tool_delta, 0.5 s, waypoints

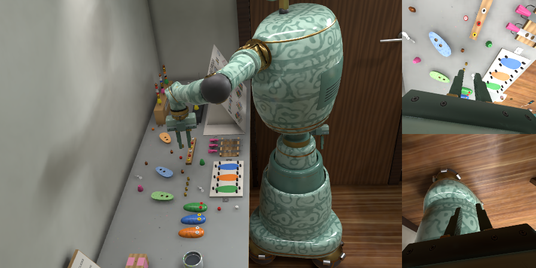R 484 1396 1806, -2 93 -38, 100 -1 -7, 30. L -168 924 1285, 1 99 -17, 100 -1 3, 23. Base. Camera 1866, -6 56 82, 99 11 0

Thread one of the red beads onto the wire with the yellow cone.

R500499500500500500500 L337579576493491467500 B500500500
